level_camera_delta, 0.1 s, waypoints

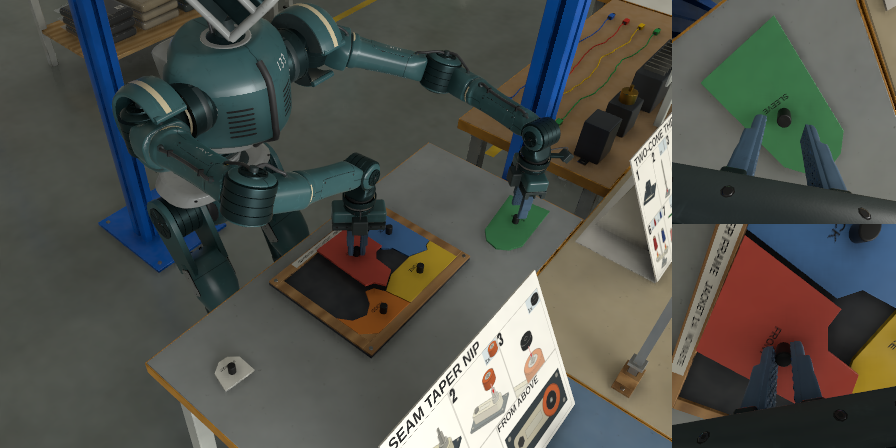R 61 1023 972, 0 100 -6, 100 1 5, 15. L 445 1018 1108, 0 100 0, 9 0 -100, 36. Base. Camera 1072, 1 70 72, 100 -2 0

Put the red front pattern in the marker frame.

R500500500500500500485 L500501500500501499500 B500501500
